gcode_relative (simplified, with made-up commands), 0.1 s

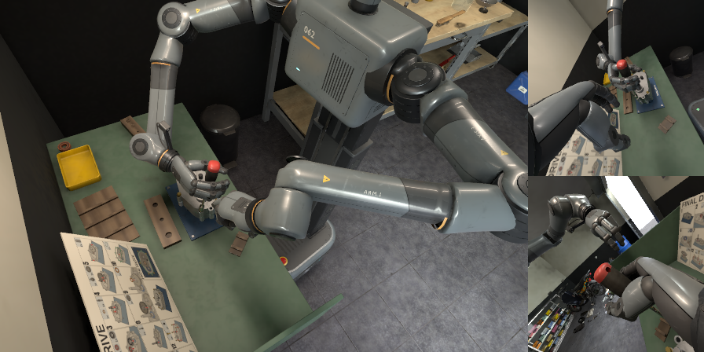R 430 2 1109, -85 50 -18, 50 87 1, 24, tips 17 27 123, 25 67 125, 6 67 125, -14 67 121. L 491 153 1164, 0 -1 -100, -23 97 -1, 58, tips 17 -10 124, 27 -84 124, 6 -84 124, -13 -40 67. Base. Camera 698 393 1807, -42 -39 -82, -77 62 10

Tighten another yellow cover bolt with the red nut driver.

T1 G91 G1 X-1.7 Y1.0 Z-0.1 A0.0 B0.0 C0.0 S18.4
T1 M100 (thumb) 0.5 5.0 -2.0
T1 M100 (index) -0.4 -2.1 -0.9
T2 G91 G1 X0.0 Y0.0 Z0.0 A0.0 B0.0 C0.0 S57.5
